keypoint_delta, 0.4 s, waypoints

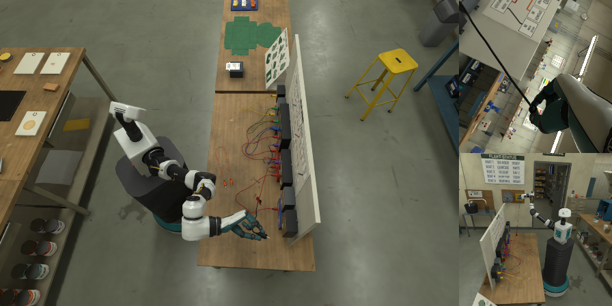R 57 861 144, 81 26 -52, 54 -1 84, 1, tips 10 37 123, 16 60 126, 6 45 62, -10 43 56, -22 42 51. Base. Camera 1562, -4 88 47, 100 5 0

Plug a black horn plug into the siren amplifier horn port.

R499500501502501503497501496t509534484i508464480m500500500r500499500l501500501 B500500500
